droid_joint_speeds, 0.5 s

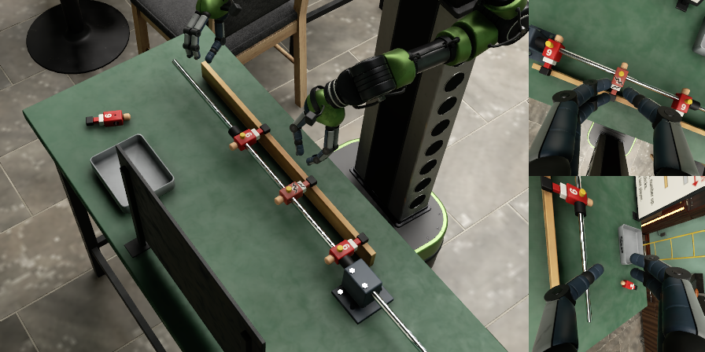R joints 12 -15 119 21 -107 -28, 436 -172 193, 59 49 -64, 72 4 70, 37, tips 0 -27 146, 12 26 147, -12 26 147. L joints 0 -32 129 33 -61 93, 380 191 179, 44 16 -88, 35 -94 0, 16, tips 0 17 145, 12 -16 146, -12 -16 146. Torso joints 821. Base. Camera 997 987 1530, -31 -48 -82, -85 53 1

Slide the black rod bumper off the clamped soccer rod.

[-0.47, 0.18, -0.39, 0.08, -0.04, 0.50, 0.71, 0.000, 0.000, 0.000, 0.000, 0.000, 0.000, 0.000, 0.000, 0.000, 0.00, 0.00, 0.00, 0.00, 0.00, 0.00, 0.87, 0.000, 0.000, 0.000, 0.000, 0.000, 0.000, 0.000, 0.000, 0.000, 0.000, 0.000, 0.000, 0.000]
